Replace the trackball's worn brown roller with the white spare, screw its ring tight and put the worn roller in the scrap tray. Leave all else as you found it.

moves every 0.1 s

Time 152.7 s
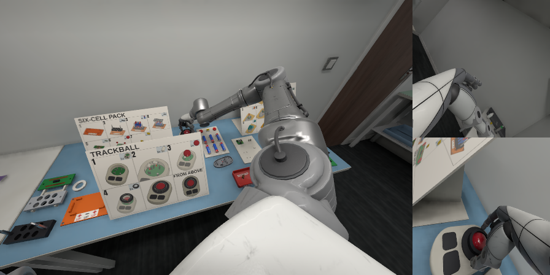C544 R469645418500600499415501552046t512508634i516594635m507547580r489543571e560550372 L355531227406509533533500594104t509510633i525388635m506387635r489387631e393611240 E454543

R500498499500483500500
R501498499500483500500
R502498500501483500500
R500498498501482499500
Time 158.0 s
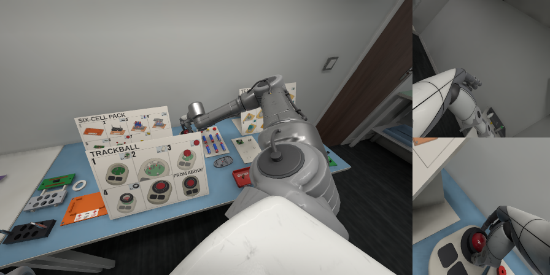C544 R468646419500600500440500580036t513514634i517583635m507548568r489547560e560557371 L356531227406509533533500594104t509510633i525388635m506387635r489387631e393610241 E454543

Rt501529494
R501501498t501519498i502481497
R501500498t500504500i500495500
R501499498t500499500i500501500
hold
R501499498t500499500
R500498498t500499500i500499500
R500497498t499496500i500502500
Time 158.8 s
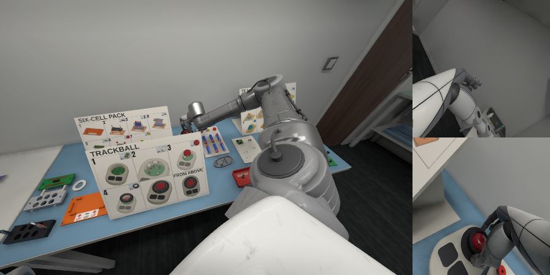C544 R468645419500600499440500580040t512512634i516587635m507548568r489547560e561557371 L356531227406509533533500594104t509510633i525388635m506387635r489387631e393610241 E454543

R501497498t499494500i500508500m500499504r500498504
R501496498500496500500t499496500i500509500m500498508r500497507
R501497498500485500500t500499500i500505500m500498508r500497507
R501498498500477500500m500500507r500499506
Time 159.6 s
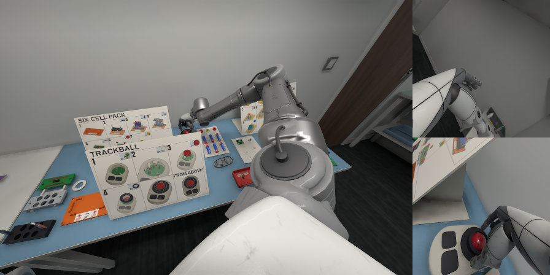C544 R469645419500600499413501549047t512508634i516594635m507547580r489544571e559550372 L355531227406509533533500594104t509510633i525388635m506387635r489387631e393610241 E454543

R501499498500484500500
R501498499500483500500
R501498500501482500500
R499497499501481499500
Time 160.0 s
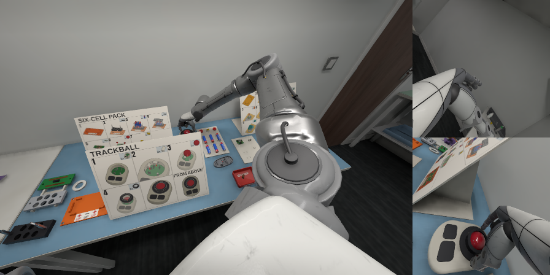C544 R469645419500600501404499526047t512508634i516594636m507547580r489544571e552542373 L356531227406509533533500594104t509510633i525388635m506387635r489387631e394610241 E454543

R499498496500479499500
R501498496499478499500
R501499497499478500500
R500499498499474499500
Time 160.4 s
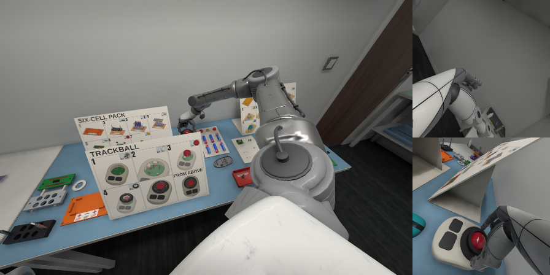C544 R469645419500600500400500496047t512508634i516594635m507547580r489544571e553550373 L356531227406509533533500594104t509510633i525388635m506387635r489387631e393610241 E454543

R499500498499461499500e471532503
R499500498499453500500
R498501497499457500500
R500501497499469499500
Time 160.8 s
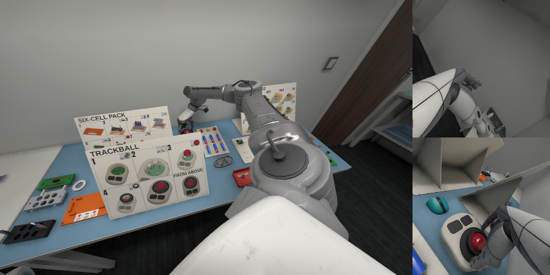C544 R469645418499600500419499442047t512508634i516594635m507547580r489544571e541562374 L356531227406509533533500594104t509510633i525388635m506387635r489387631e393610240 E454543

R501499498500484499500
R501499498
hold
hold
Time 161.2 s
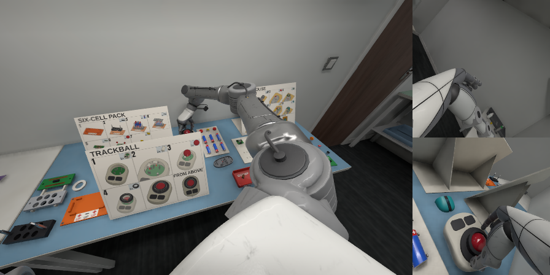C544 R469645418500600500424500435047t512508634i516594635m507547580r489544571e536564374 L356531227406509533533500594104t509510633i525388635m506387635r489387631e393610241 E454543

hold
Ri500499500
Rt501503500i500496500
Rt501504500i500495500
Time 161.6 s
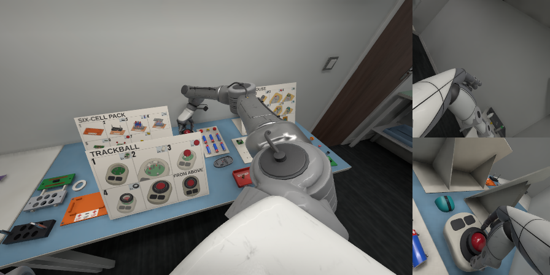C544 R469645418500600500424500435045t512508634i516592635m507547580r489544571e536564374 L356531227406509533533500594104t509510633i525388635m506387635r489387631e393610241 E454543

Ri500495500
Rt501503500i500495500
Rt501503500i500495500
Ri500495500
Rt500498500i500495500
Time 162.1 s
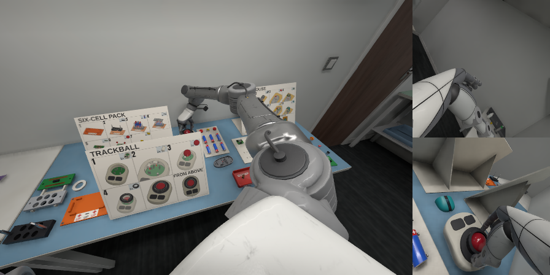C544 R469645418500600500424500435038t512512634i516584636m507547580r489544571e536564374 L356531227406509533533500594104t509510633i525388635m506387635r489387631e393610241 E454543

Rt500507500i501492499m500500499
Rt501519498i502482497m500500496r500500497
Rt502529495i503472493
R501500498t502528495m500500497r500500497
R501501498500501500500t502529495i503470493m500500497r500500497
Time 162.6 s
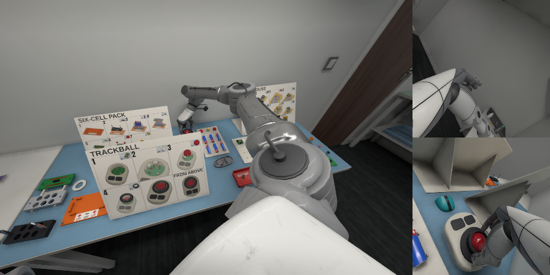C544 R469646418500600500424500435035t513514634i517583635m507547576r489544568e536564374 L356531227406509533533500594104t509510633i525388635m506387635r489387631e393610241 E454543

R500502498500510500500t502529495m500500497r500500497e505497500
R500502499500522500500t502529495m500500497r500500497
R501502499500537500500t502530494m500500497r500501497
R501502499500548500500t502530494i503472493m500500497r500501497e538475499
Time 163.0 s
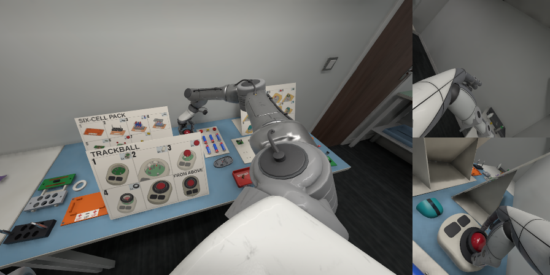C544 R468646419501600500406501467035t513514634i517583635m507547572r489544564e544561374 L356531227406509533533500594104t509510633i525388635m506387635r489387631e394611241 E454543

R501502499500544500500t502529494m500500497r500501497
R501502498500532501500t502529494m500500497r500501498
R500502498500524500500t502529494m500501498r500501498
R500502498500522500500t502529495m500501498r500501499
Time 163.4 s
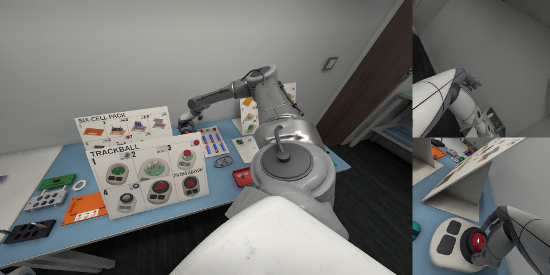C544 R468646419501600499401501512035t513514634i518582635m507548568r489546561e552550374 L355531227406509533533500594104t509510633i525388635m506387635r489387631e394611241 E454543

R501502498501522500500t502529495
R502502499501520500500t502530495r500501500e487476501
R501502497500516500500t503529494e498494500
R500502496499514500500t503529494
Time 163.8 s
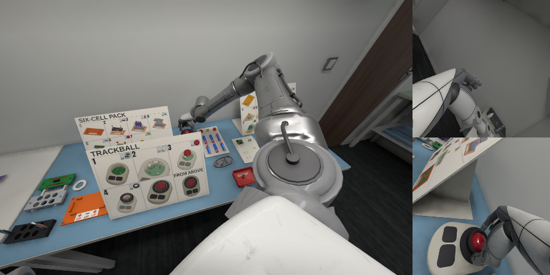C544 R468646420501600500407501537035t513514634i517582635m507548567r489547560e551541374 L356531227406509533533500594104t509510633i525388635m506387635r489387631e394611241 E454543

R501502497500514500500t503530494
R501502497500514500500t502529495
R500502497500513500500t502529495
R500502497500513500500t503529495
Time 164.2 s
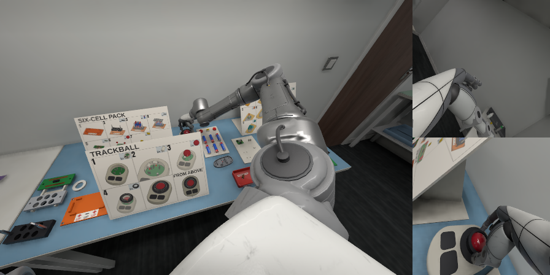C544 R468646419500600500415501553035t513514634i517582635m507548567r489547560e557549372 L355531227406509533533500594104t509510633i525388635m506387635r489387631e393610241 E454543

R500502497500513500500t503529495
R500502498500515500500t503529495
R500502498500521500500t503529495
R500502498500525500500t503530494
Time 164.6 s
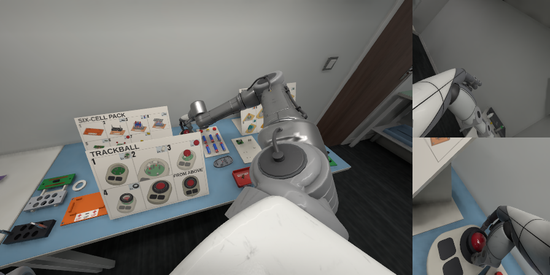C544 R468646420500600500428500570035t513514634i517582635m507548567r489547560e560555372 L355531227406509533533500594104t509510633i525388635m506387635r489387631e393610241 E454543

R500502497500517500500t503529494
R500502497500507500500t503529494
Rt503529495
Rt503529495
Rt502521497i501480496
